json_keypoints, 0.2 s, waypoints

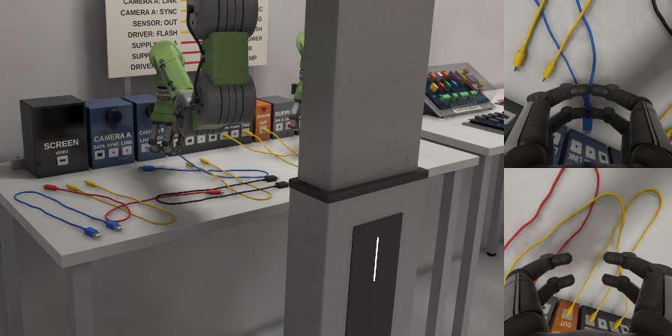R 439 -351 75, 1 1 -100, -42 91 0, 40, tips 18 -28 131, 18 28 130, -18 28 131, -18 -28 131. L 501 80 54, 0 1 -100, -53 85 1, 0, tips 19 8 131, 18 -5 131, -18 -8 130, -18 8 130. Base. Camera -963 904 551, 76 -57 -30, -60 -80 2
{"right": {"points": [438.4, -351.2, 194.8, 451.7, -378.0, 74.7, 426.5, -323.1, 74.9], "thumb": [18.1, -28.2, 131.2], "index": [18.4, 28.2, 130.4], "middle": [-18.4, 27.9, 130.8], "ring": [-18.4, -27.8, 130.9]}, "left": {"points": [501.5, 79.2, 174.3, 495.7, 88.4, 54.4, 506.4, 71.5, 54.2], "thumb": [18.8, 8.2, 130.8], "index": [18.4, -5.5, 131.0], "middle": [-18.4, -7.9, 129.8], "ring": [-18.4, 8.2, 129.8]}, "base": [0.0, 0.0, 0.000]}

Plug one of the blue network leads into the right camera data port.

{"right": {"points": [438.4, -351.6, 194.4, 451.6, -378.6, 74.3, 426.3, -323.3, 74.4], "thumb": [18.1, -28.2, 131.0], "index": [18.4, 28.3, 130.3], "middle": [-18.4, 28.2, 131.0], "ring": [-18.4, -27.9, 130.8]}, "left": {"points": [517.3, 57.8, 172.6, 514.9, 67.5, 52.6, 519.8, 48.1, 52.6], "thumb": [18.7, -2.4, 122.9], "index": [18.4, 11.7, 119.0], "middle": [-18.4, 7.0, 120.5], "ring": [-18.4, -6.4, 120.4]}, "base": [0.0, -0.1, 0.000]}
